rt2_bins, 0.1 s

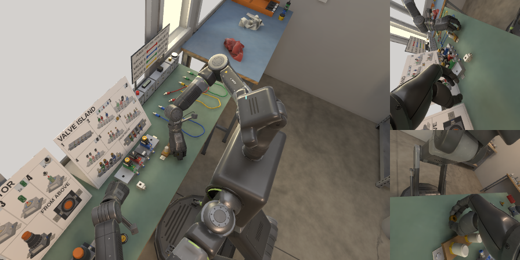R 276 -125 14, 0 0 -100, -73 69 0, 12, tips 16 34 124, 24 60 125, 6 62 125, -10 40 61, -21 39 55. L 380 236 109, 43 2 -90, 0 100 2, 29, tips 15 -25 125, 24 -69 125, 6 -69 125, -10 -40 66, -21 -39 59. Base. Camera 92 487 1065, 14 -59 -79, -89 -43 17

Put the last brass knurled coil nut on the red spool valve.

0 128 128 132 128 128 128 254 128 128 128 128 128 128 128 128 128 128 128 128 127 128 127 128 128 128 128 128 128 179 128 128 128 128 128 128 128 128 128 128 128 128 128 128 128 128 128 128
